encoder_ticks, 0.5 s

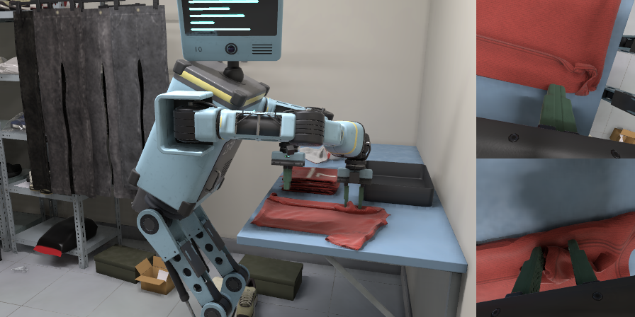R joints 116 -4 -109 67 93 -82 -20, 526 28 843, 2 -18 -98, 100 2 1, 34. L joints 101 27 -89 136 73 -86 19, 296 40 883, 1 -18 -98, -100 -1 -1, 0. Torso joints 412. Base. Camera 567 -1427 1361, -29 93 -25, 96 29 0
3371,2003,810,2809,3109,1112,1819,34,3197,2355,1041,3595,2878,1064,2259,0,412,0,0,2048

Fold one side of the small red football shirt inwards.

3371,2003,810,2809,3109,1112,1819,24,3197,2355,1041,3595,2878,1064,2259,0,412,0,0,2048
